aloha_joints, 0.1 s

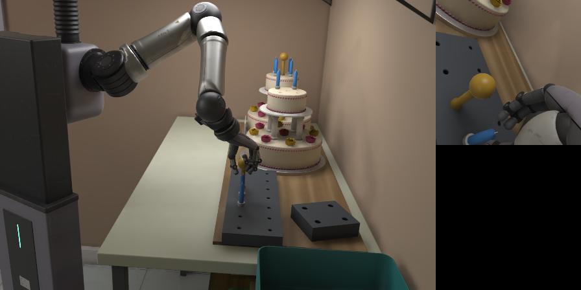R joints 132 32 -86 124 108 -70 -132, 146 -522 113, 0 0 -100, 82 -58 0, 23, tips 12 22 104, 20 57 105, 5 57 105, -8 34 55. Torso joints 774. Base. Camera -799 -1044 547, 80 51 -32, 54 -84 3
[2.299, 0.555, -1.498, 2.168, 1.887, -1.217, -2.302, 0.29, 0.012, 0.022, 0.104, 0.020, 0.057, 0.105, 0.005, 0.057, 0.105, -0.008, 0.034, 0.055, 0.774, 0.000, 0.000, 0.000]

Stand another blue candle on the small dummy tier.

[2.289, 0.606, -1.442, 2.156, 1.937, -1.194, -2.356, 0.19, 0.012, 0.026, 0.104, 0.020, 0.054, 0.105, 0.005, 0.053, 0.105, -0.008, 0.034, 0.055, 0.774, 0.000, 0.000, 0.000]
